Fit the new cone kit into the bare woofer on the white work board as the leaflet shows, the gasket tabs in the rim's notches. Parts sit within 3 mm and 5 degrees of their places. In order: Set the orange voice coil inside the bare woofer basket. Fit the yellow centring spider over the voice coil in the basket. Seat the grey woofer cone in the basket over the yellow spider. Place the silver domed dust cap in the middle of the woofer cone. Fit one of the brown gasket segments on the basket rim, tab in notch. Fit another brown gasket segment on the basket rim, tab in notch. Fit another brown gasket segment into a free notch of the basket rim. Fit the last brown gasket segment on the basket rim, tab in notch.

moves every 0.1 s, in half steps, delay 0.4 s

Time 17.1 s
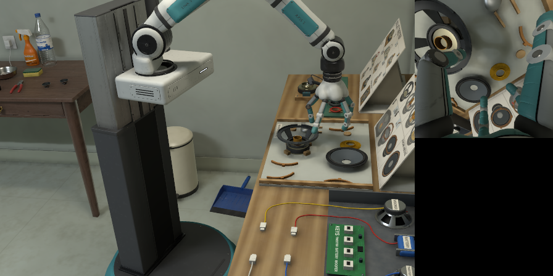C527 R589688636500600500592500460100t500438647i612464630m533546647r467545647l387464629e513558650

R514540498499510498500t500510498m494492490r506492490
R506530498499504498500t500511493m497496494r502496494
R500520500499502498500t500511490m498497497r502497497
R498514501t500510489
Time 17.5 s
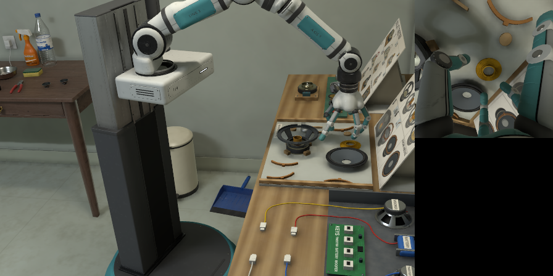C527 R601699636499600500578501437073t500448647i612464630m524533643r476533643l387464629e522573650

R498508499t500507496r501499499
Rt500505499i497501503m497495497r504495497l502500502
Rt500499500i500500499m500499500r500499500l500500499
Rt500501497m501501501r499501501l500500499
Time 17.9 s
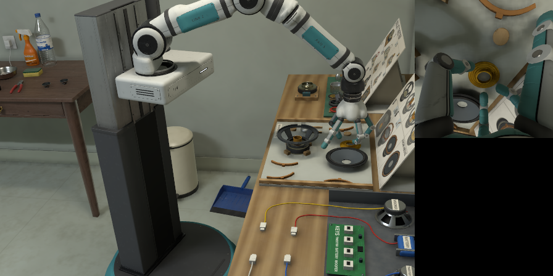C527 R603707636500600500574500433052t500462640i612464629m518526633r481526633l387464629e524580650

Rt500503497i500500499m499499499r501499499l501500501
Rt500501499i502499498m501501501r499501501l499500499
Ri502499498
Rt500499500
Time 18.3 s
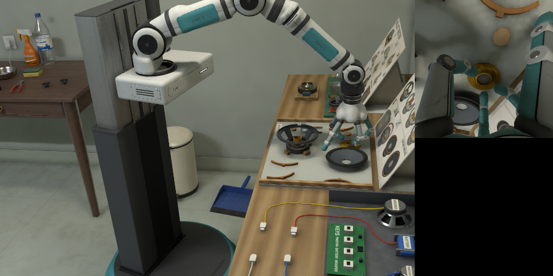C527 R603708636500600500574500433042t500469635i612464630m517522631r484523631l389464630e525581649

Ri504499496m500501500l496499496
R498504501l496499496
R498514501
R498518501i502499498l496498496
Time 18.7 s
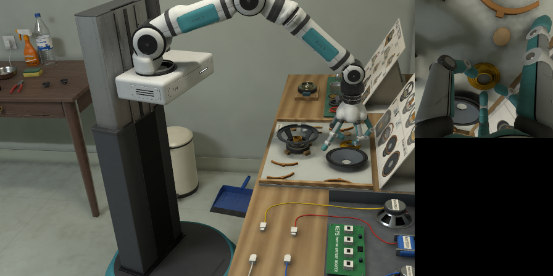C527 R603708636500600500574500433043t500470633i609465633m518524632r482524632l389464631e525581649

R498514499l496498496
R498508499
Ri504499496l498500498
Rr500501500l499500499
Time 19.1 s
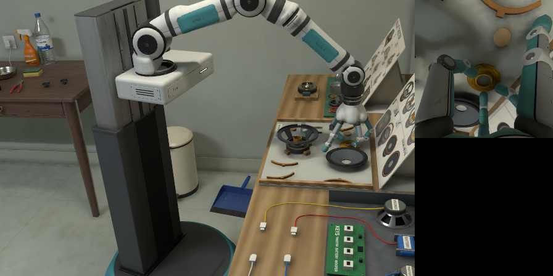C527 R603710636500600500574500433045t500470633i609465633m518524633r482524633l390465632e525582649

hold
Rl498499498
Rt500501500m498497500r502498500l499499499
Rt500503500m497496500r503496500
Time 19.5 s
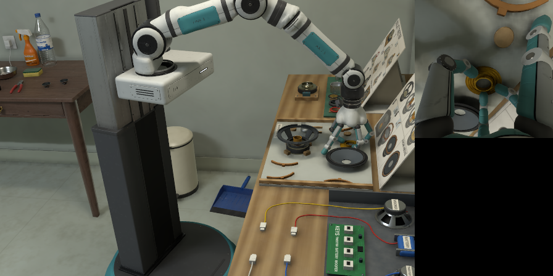C527 R604712636500600500574500433044t500470632i609465633m518524632r482524632l388464630e526584649

hold
Rt500504500m498496500r503496500
Rt500505501m498496501r503496501
Rm498496501r500500501
Rt500504500m497496500r499501500
Rt500500499m499500499r501499499
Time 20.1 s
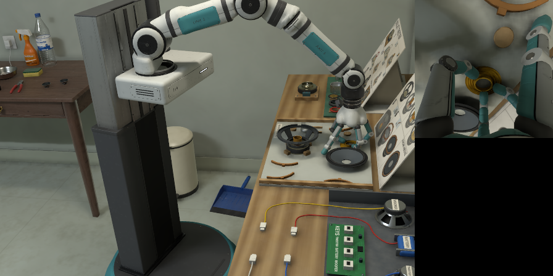C527 R604712636500600500574500433037t500473632i609465633m515521632r485521632l388463630e526584649

Rt500500499i502499498m499499499r502497499l502501501
Ri500500499l503501503
Rl503501503
Ri500500499r501499499l505502504
Ri502499499l502501502
